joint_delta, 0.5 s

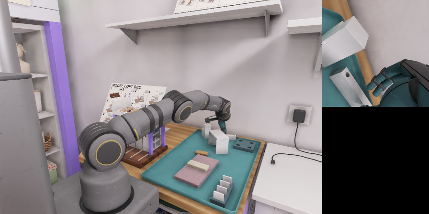R joints 23 69 22 39 -4 32 -46, 727 -135 43, 17 -21 -96, 92 37 8, 25, tips 13 20 104, 20 58 106, 6 57 105. Torso joints 490. Base. Camera -244 -393 438, 80 54 -26, 56 -83 -2

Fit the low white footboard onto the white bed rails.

R501520502501500481492500t500500500i500500500m500501500
